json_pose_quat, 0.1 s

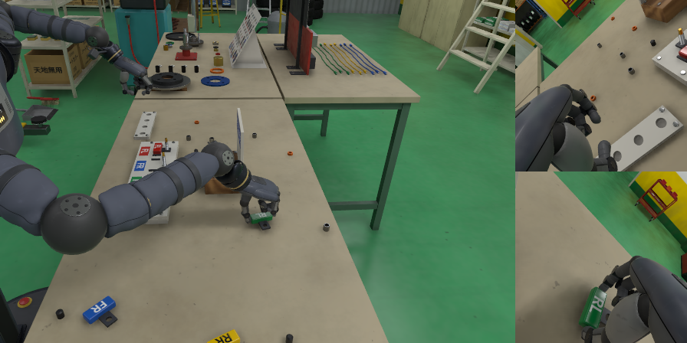R 690 -192 23, 6 1 -100, 99 12 6, 34, tips 15 13 124, 15 78 125, 6 44 70, -10 40 62, -21 39 56. L 401 420 123, 5 -2 -100, -96 26 -6, 14, tips 18 -26 106, 18 -67 108, 6 -44 74, -10 -40 66, -21 -39 59. Base. Camera 475 -925 621, 22 82 -52, 97 -24 3
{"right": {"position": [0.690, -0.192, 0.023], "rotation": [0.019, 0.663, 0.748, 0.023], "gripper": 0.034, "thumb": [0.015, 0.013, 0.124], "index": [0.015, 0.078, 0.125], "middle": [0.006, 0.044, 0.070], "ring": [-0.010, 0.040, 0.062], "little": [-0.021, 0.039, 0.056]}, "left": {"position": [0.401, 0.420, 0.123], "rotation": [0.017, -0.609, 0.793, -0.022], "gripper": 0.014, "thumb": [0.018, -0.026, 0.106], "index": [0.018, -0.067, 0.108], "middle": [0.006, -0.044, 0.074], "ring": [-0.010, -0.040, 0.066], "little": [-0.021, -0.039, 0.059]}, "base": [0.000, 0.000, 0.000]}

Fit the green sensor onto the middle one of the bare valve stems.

{"right": {"position": [0.688, -0.190, 0.043], "rotation": [0.019, 0.647, 0.762, 0.023], "gripper": 0.019, "thumb": [0.016, 0.028, 0.122], "index": [0.016, 0.064, 0.124], "middle": [0.006, 0.044, 0.067], "ring": [-0.010, 0.040, 0.059], "little": [-0.020, 0.040, 0.054]}, "left": {"thumb": [0.018, -0.026, 0.107]}}
